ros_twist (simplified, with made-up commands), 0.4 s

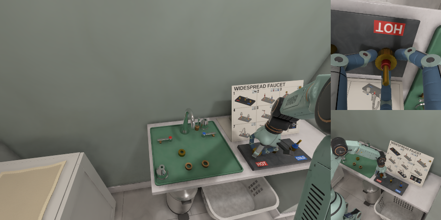R 363 -289 50, 0 0 -100, 41 91 0, 32, tips 0 -24 144, 22 13 145, -19 12 145. Base. Camera 59 196 604, 77 -12 -63, -16 -99 0

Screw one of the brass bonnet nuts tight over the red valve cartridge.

twist: {linear: {x: 0.001, y: 0.002, z: 0.000}, angular: {x: 0.00, y: 0.00, z: 0.01}}
gripper: {position: 0.037}
thumb: {thumb_x: 0.000, thumb_y: -0.018, thumb_z: 0.010}
index: {index_x: -0.002, index_y: -0.002, index_z: 0.005}
middle: {middle_x: -0.013, middle_y: 0.003, middle_z: 0.006}
cmd_vel: {linear: {x: 0.000, y: 0.000}, angular: {z: 0.000}}
